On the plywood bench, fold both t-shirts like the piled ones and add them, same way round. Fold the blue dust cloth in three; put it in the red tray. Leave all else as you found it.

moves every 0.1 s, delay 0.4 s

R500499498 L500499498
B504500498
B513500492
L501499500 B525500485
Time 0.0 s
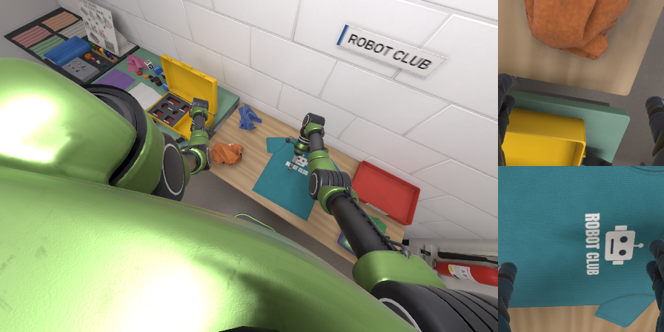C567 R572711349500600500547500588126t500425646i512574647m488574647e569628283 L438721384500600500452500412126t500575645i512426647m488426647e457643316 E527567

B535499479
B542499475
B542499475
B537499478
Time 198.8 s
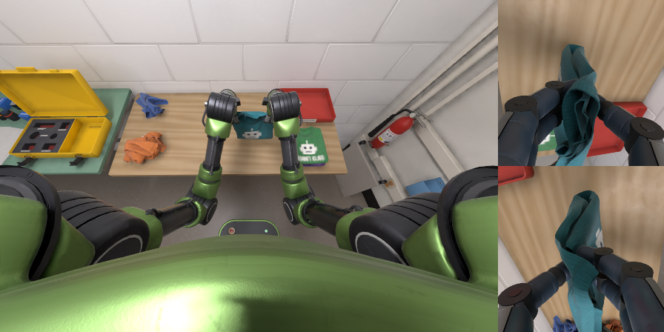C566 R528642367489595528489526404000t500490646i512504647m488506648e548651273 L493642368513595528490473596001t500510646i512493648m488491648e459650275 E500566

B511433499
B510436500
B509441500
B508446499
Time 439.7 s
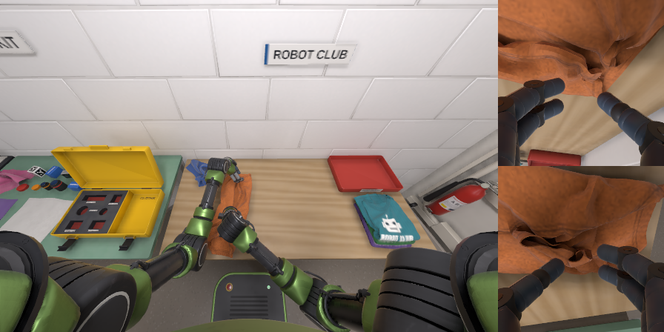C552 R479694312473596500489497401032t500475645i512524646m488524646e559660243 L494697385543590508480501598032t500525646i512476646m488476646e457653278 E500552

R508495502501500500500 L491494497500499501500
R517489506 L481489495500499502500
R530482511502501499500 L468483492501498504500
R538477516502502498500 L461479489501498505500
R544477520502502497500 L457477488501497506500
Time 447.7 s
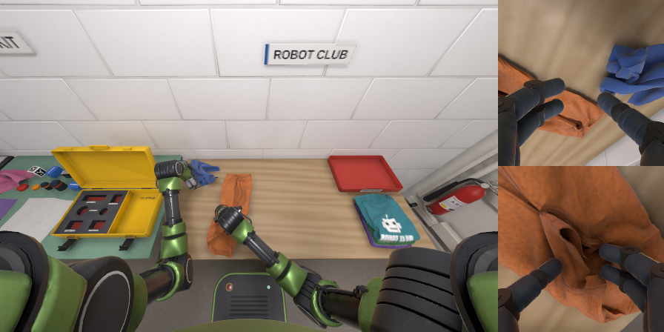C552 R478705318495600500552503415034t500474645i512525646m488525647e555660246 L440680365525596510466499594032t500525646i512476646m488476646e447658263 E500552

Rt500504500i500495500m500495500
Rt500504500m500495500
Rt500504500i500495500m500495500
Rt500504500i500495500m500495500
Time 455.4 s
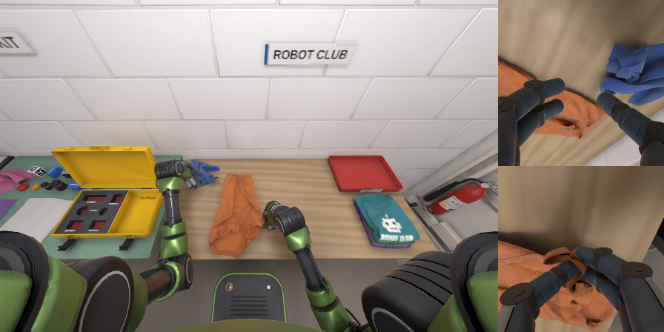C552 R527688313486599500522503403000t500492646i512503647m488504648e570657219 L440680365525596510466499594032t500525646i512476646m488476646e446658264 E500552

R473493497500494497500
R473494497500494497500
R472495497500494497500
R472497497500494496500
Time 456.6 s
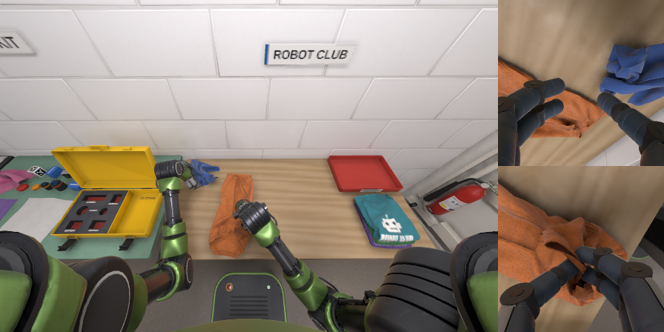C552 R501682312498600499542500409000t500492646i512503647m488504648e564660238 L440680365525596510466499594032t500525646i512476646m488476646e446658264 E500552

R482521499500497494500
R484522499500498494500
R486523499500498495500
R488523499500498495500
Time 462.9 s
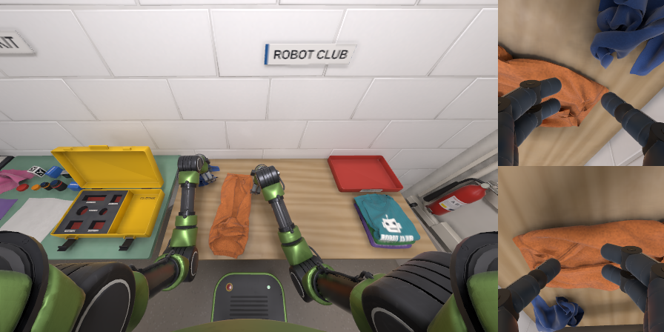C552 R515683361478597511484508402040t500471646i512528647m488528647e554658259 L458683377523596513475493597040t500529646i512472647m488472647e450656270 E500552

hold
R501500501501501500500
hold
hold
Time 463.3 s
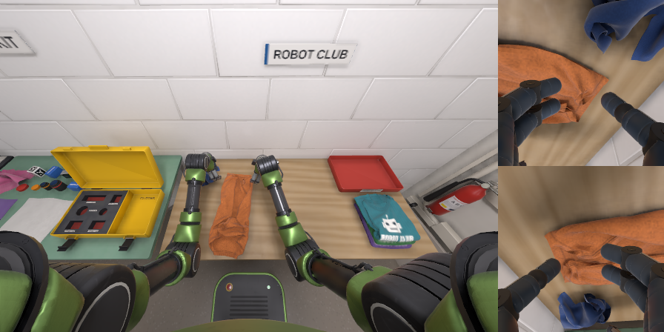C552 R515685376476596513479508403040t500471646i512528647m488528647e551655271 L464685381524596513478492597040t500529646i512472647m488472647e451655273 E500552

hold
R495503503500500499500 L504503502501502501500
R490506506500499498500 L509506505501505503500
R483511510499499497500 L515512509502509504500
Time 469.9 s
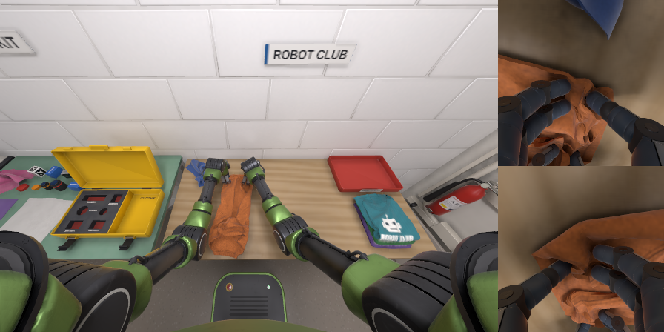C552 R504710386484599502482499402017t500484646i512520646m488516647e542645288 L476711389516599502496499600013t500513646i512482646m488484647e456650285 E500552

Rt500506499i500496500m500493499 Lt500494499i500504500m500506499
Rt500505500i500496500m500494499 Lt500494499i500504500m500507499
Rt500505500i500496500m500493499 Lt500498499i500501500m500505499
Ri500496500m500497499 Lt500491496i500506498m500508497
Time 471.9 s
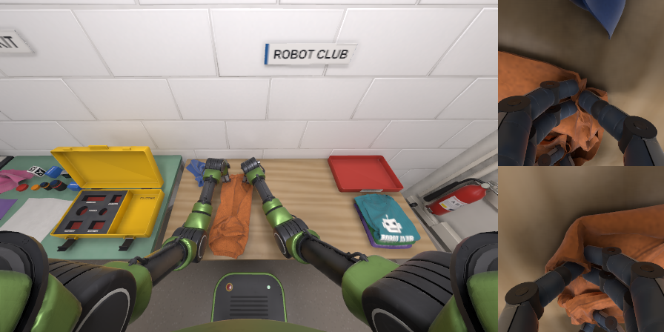C552 R504707384484599505482502402000t500496645i512510646m488508647e542647284 L476707387517599505492497600000t500505646i512490646m488490648e456652281 E500552

R499467481513501500500 L497468481512498497500
R498469478513501499500 L497469478513499497500
R498470476514501499500 L497470475514499497500
R498471473515501499500 L498471473515499496500
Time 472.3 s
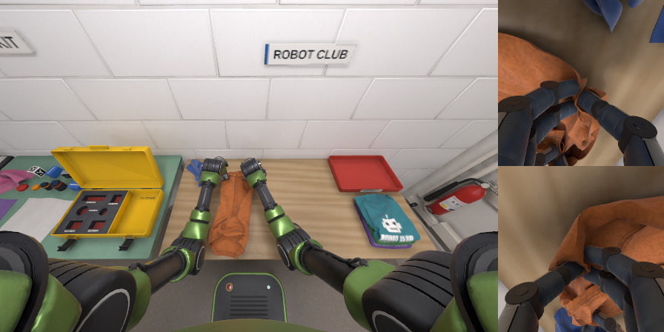C552 R504697382485598515482512403000t500496645i512510646m488508647e544651278 L475697385518597515486487598000t500505646i512490646m488490648e455654275 E500552

R498473472516501499500 L498473472516499496500
R498475470516502499500 L498474471517499496500
R498478471516502499500 L497477472516499496500
R498482476513501499500 L498482476513499496500
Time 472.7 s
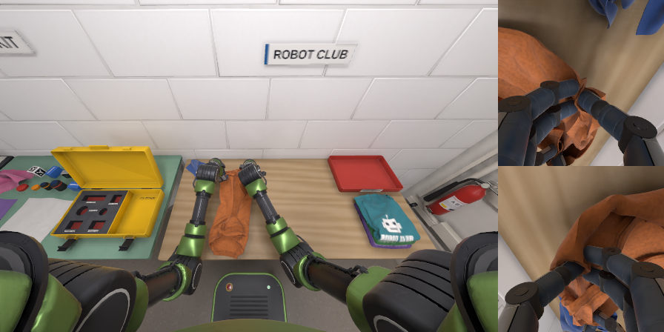C552 R503686375486594530481527406000t500496645i512510646m488507647e547655268 L474687378521593529484474595000t500505646i512490646m488491648e453658263 E500552

R499487482510500500500 L498488482510499497500
R499493490506500500500 L499493490
L500497495
hold
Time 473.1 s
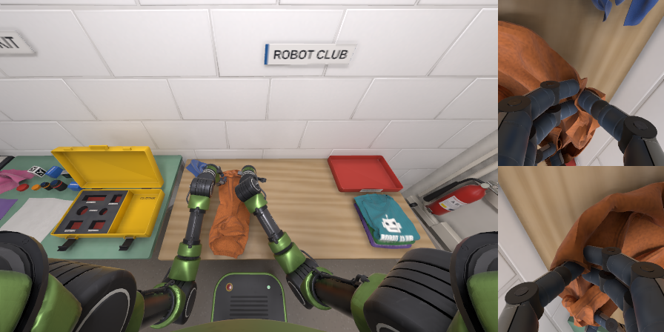C552 R502677366488587549479546414000t500496645i512509646m488507647e552659254 L473678369525584548480456588000t500505646i512490646m488491647e450660244 E500552

hold
hold
hold
hold
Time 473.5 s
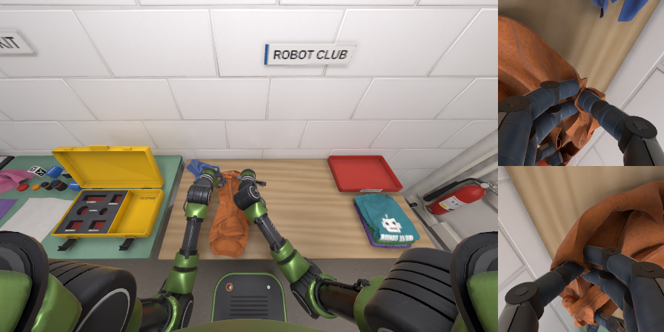C552 R502676364488584553479550416000t500496645i512509646m488507647e553659251 L473676367526581552479452585000t500505646i512490646m488491647e450660240 E500552

hold
B498500500
B490501500
B476502500
B462504500
B450505500
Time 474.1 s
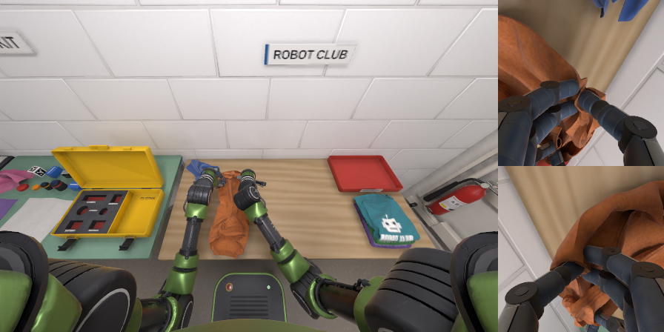C552 R502676364488584553480550416000t500496645i512509646m488507647e554659251 L473676367526581552479452585000t500505646i512490646m488491647e450660239 E500552

B442505500
B438505499
B440506499
B445506500
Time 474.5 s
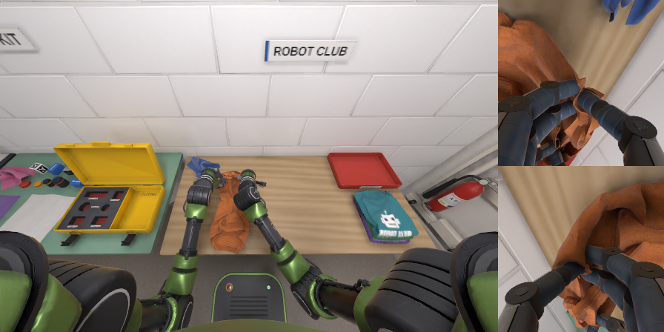C552 R502676362488584553480550416000t500496645i512509646m488507647e553659245 L472676365526582551479453586000t500505646i512490646m488491647e449660233 E500552

B455504500
B467503500
B482502500
hold
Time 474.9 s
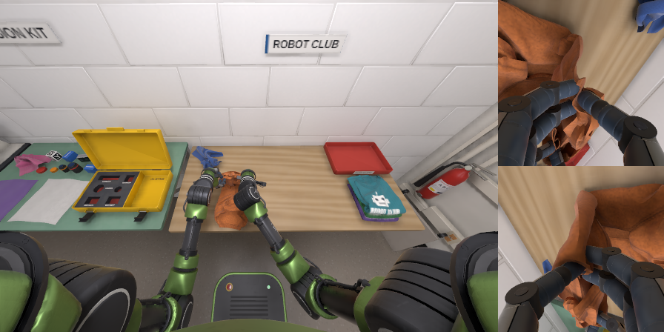C552 R502675364488584553480551416000t500496645i512509646m488507647e554659252 L473676367526581552479452585000t500505646i512490646m488491647e449660241 E500552

hold
hold
hold
hold
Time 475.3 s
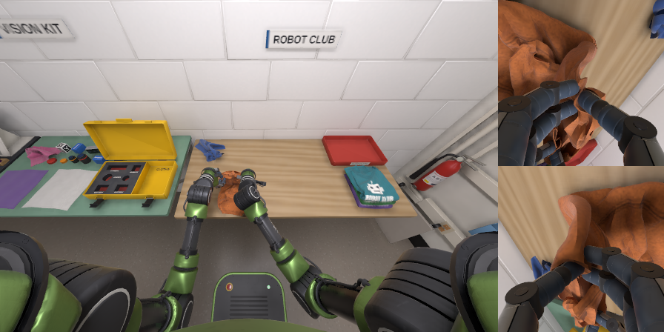C552 R502675365488584554480551416000t500496645i512509646m488507647e554659253 L473676368527581552479452585000t500505646i512490646m488491647e450660242 E500552

hold
hold
hold
hold
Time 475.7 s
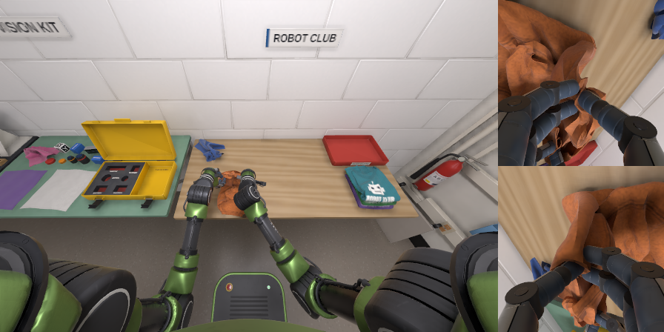C552 R502676363488584553480550416000t500496645i512509646m488507647e553659250 L473676366526582552479453586000t500505646i512490646m488491647e449660239 E500552

R500504497503501500500 L500504497503500500500
R500508492506501499500 L500508492506500499500
R499515487509501498500 L499515488510499498500
R498520485512501498500 L499520485513499497500
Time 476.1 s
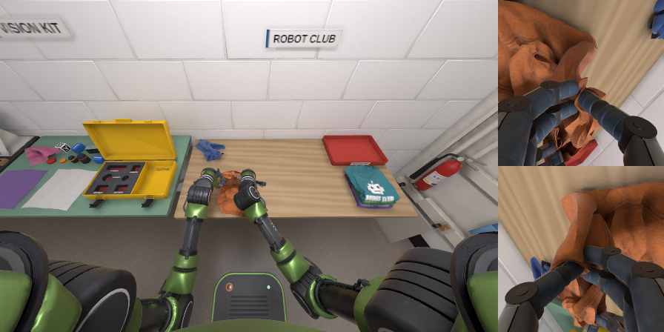C552 R502676364488584553480550416000t500496645i512509646m488507647e554659251 L473676367526581552479452585000t500505646i512490646m488491647e450660240 E500552

R499524485513502498500 L499524485513499498500
R498525487513501499500 L499524486513499498500
R499522489510501500500 L499522489511499499500
R499520491508500500500 L499519491509499499500
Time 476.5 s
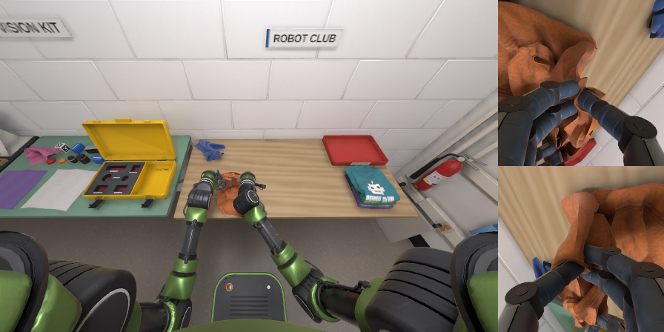C552 R502678362490581557479555419000t500496645i512509646m488507647e555660248 L472678365527578556479448583000t500505646i512490646m488491647e449660235 E500552

R499517492506500500500 L500517492507499500500
R499515493506500500500 L500515493505499500500
R500513494505500500500 L501514493504500500500
R500513494504500500500 L501512494504500500500
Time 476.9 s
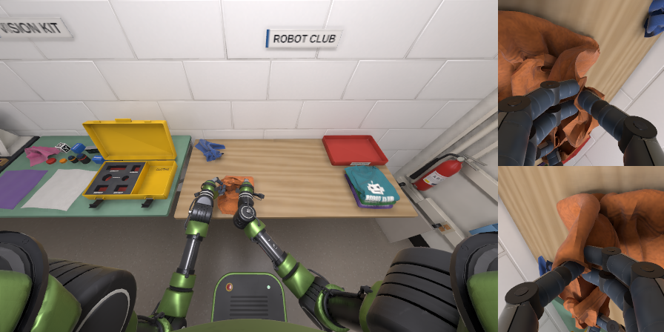C552 R501686358492573568479566428000t500496645i512509646m488507647e559660243 L472686362528569567476438574000t500505646i512490646m488491647e447658226 E500552

R500512495503500500500 L501512495504500500500
R500512495503500500500 L501512495504499500500
R500511495503500500500 L500512496
R500511496503500500500 L501510496503500499500
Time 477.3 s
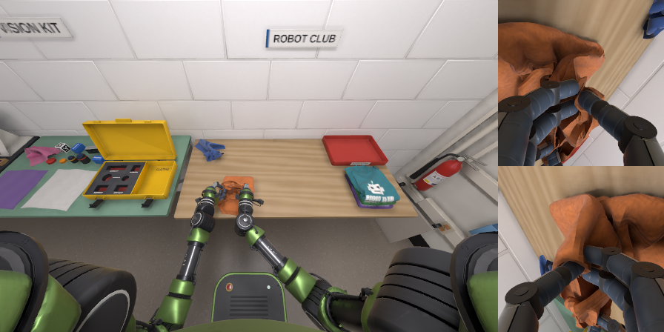C552 R501691356493568573479570432000t500496645i512509646m488507647e561660241 L472691360527564572475433570000t500505646i512490646m488491647e447658223 E500552

hold
hold
hold
hold
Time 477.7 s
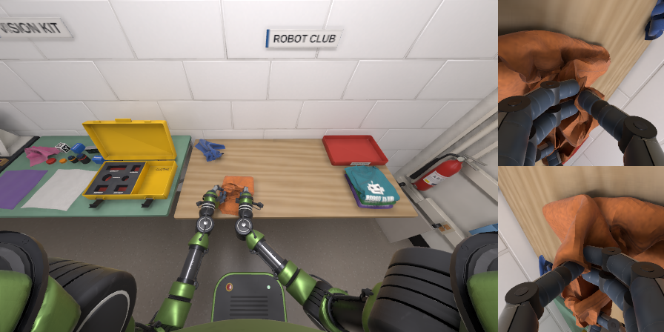C552 R501695355493565575479573435000t500496645i512509645m488507647e561660241 L472696358527562574475431567000t500505646i512490646m488491647e446657222 E500552

hold
hold
R499500498501500501500 L499500498501499502500
R498501498 L498501498501498504500
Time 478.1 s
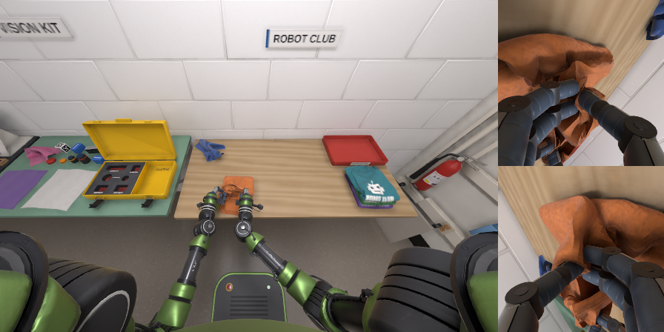C552 R501697355493564576479574436000t500496645i512509645m488507647e561660241 L472697358528560575474430566000t500505646i512490646m488491647e446657221 E500552

R496502497501499502500 L496502497501497506500
R495503497502499503500 L495501497502496507500
R494503496502499503500 L495502496502496509500
R494503496502499503500 L495502496502496509500
R494502497502499503500 L495502497502496508500
R496501498 L496501497501497506500
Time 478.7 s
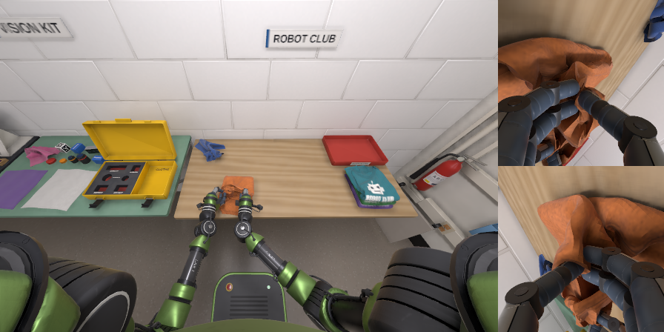C552 R500698354491563577479574436000t500496645i512509645m488507647e561660241 L471698357523561576476428565000t500505646i512490646m488491647e445657221 E500552

R498501498
hold
hold
hold
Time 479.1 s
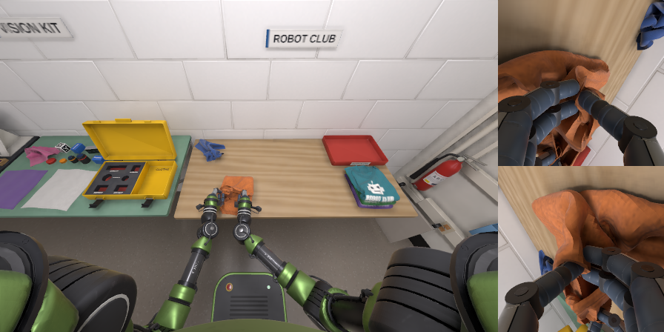C552 R498699354489561578477575438000t500496645i512509645m488507647e561660241 L469699357515561578479425562000t500505646i512490646m488491647e445657221 E500552

R500499499t500517491 Lm500515493
Rt500508495i500496498m500492496 Lt500490494i500506497m500508496
Rt500491499i500507500m500507499 Lt500508498i500494499m500494498
Rt500479500i500515501m500517499 Lt500520499i500486500m500485499
Rt500477501i500516502m500519500 Lt500522500i500485501m500483500
Rt500484501i500511501m500514500 Lt500515501
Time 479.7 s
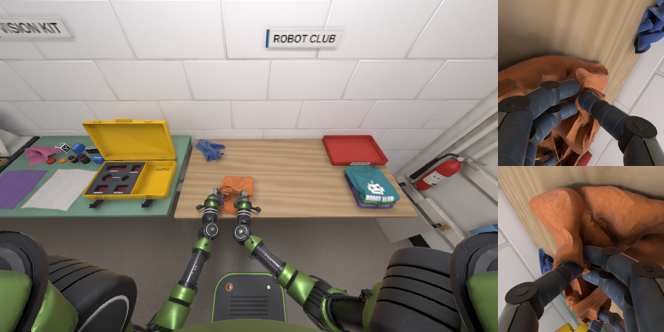C552 R497699353488561578476575438000t500496645i512509645m488507647e561660241 L468699356512561578481424562000t500505646i512490646m488491647e444657221 E500552

Rt500494500m500506500 Li500495500m500494500
Lt500501500m500499500
hold
hold
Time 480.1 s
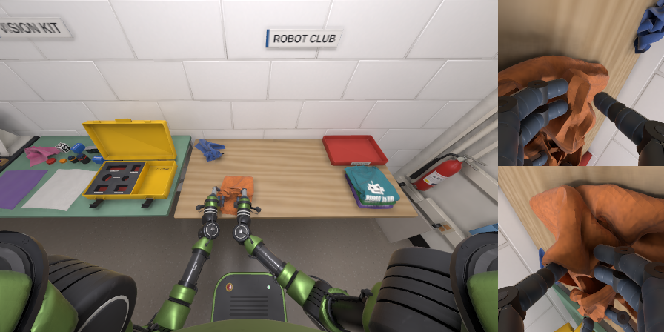C552 R497699353488561578476575438033t500474646i512524647m488524647e561660241 L468699356512561578481424562033t500526645i512476647m488476646e444657221 E500552

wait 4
R500494498499500500500 L500494499499499501500
R500488497497500500500 L500488498497498503500
R500482497493500499500 L501482497493498504500
R500479497491499499500 L501479497491498504500
R500481500488499499500 L502480499488499503500
R501485503487499500500 L502485502486500502500
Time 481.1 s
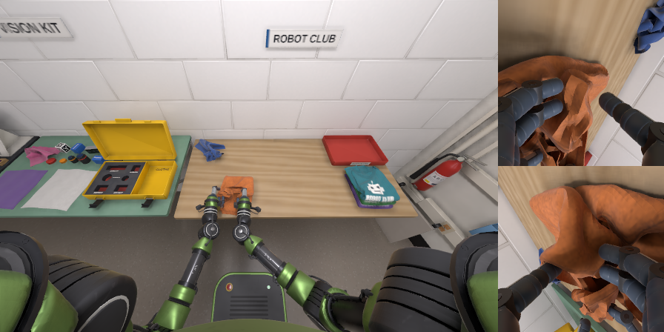C552 R497699353488561578476575438036t500473645i512526647m488526646e561660241 L468699356512561578481424562035t500527645i512474646m488475646e444657221 E500552

R501490507485499500500 L503490507484501501500
R501493511484499500500 L503494511484501500500
R502494514484499499500 L504496514483502500500
R503495517484498499500 L504497516483502500500
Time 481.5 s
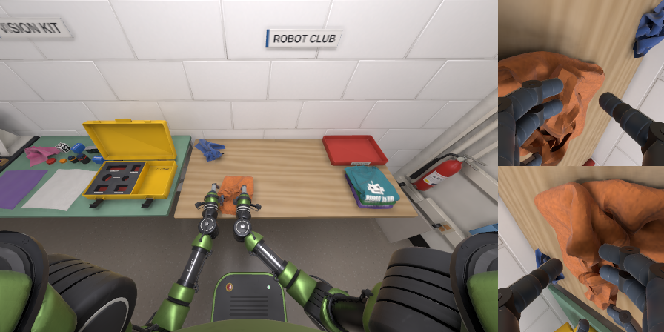C552 R497693353488569571477568430036t500473645i512526647m488526646e561660241 L468692356507569572482430569035t500527645i512474646m488475646e444657222 E500552

R503496518484498499500 L504496517483502499500
R503496519484499500500 L503496518484502499500
R503497518484499500500 L503497518484501499500
R503498518484499500500 L503498518484501499500
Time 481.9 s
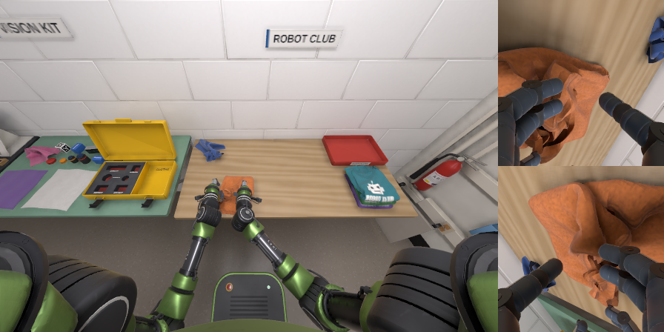C552 R497691356487580559478556420036t500473645i512526647m488526646e558660244 L469691359507580560483442579035t500527645i512474646m488475646e446659228 E500552

R504499518484498500500 L503499519483501498500
R504500519484499499500 L503500519484501498500
R504502519484499499500 L504502519484502497500
R504503520484499499500 L504503519484502497500
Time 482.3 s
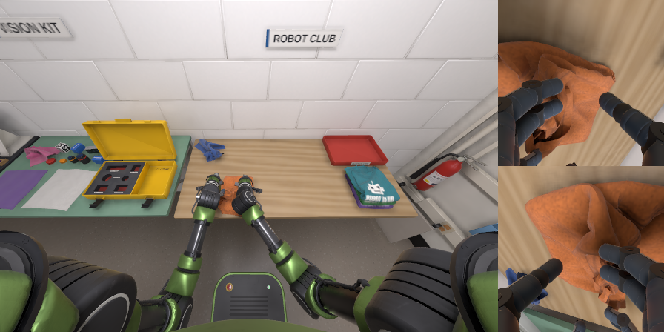C552 R498690361487589543479540411036t500473645i512526647m488526646e553659252 L470690364508590544484458589035t500527645i512474646m488475646e449660241 E500552

R504503517486499500500 L503503518486501497500
R504502514489499500500 L502502514489501497500
R502501509493499500500 L502502509493501498500
R502500504496500500500 L501500504496500499500
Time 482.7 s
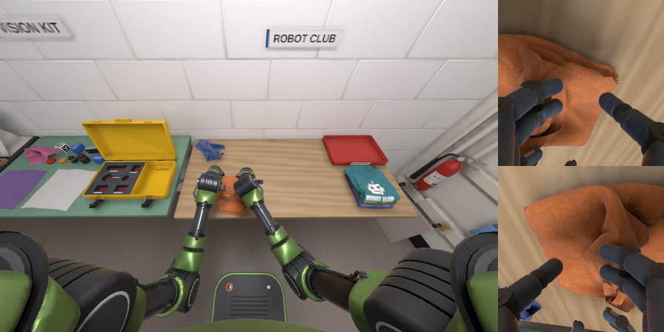C552 R500691367487596526481523405036t500473645i512526647m488526646e547657263 L471691370510596526485475596035t500527645i512474646m488475646e452659255 E500552

hold
L500499499
hold
hold
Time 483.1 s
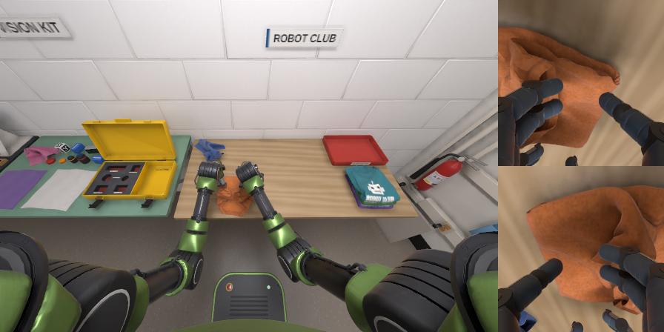C552 R501692372486598512482510402036t500473645i512526647m488526646e544653272 L472692375514598512486490598035t500527645i512474646m488475646e454657267 E500552

R499500499497499501500t500495500i500505500m500505500 L501499498497501499500t500506500i500495500m500494500
R498500499495499501500t500486500i500514500m500514500 L502499497495502499500t500514500i500486500m500486500
R498499499495499501500t500479500i500521500m500521500 Lt500521500i500479500m500478500
R499499499t500475500i500526500m500526500 L501499498497501499500t500525500i500474500m500474500
